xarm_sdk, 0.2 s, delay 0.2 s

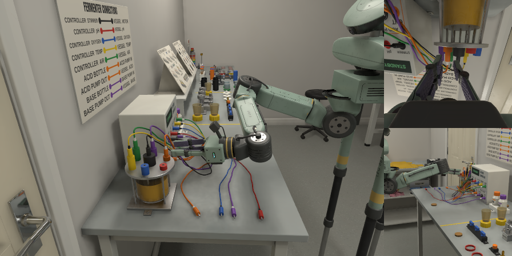R 807 254 165, 98 -17 -13, 17 99 -2, 24. Base. Camera 692 969 528, 9 -92 -37, -100 -8 -4
arm.set_servo_cartesian([806.7, 253.7, 164.9, -169.3, 82.3, -178.9])
arm.set_gripper_position(170)
base.move(0.0, 0.0, 0.0)

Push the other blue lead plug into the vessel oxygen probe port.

arm.set_servo_cartesian([751.6, 263.8, 167.3, -184.8, 57.1, -193.3])
base.move(-0.1, 0.0, 0.0)
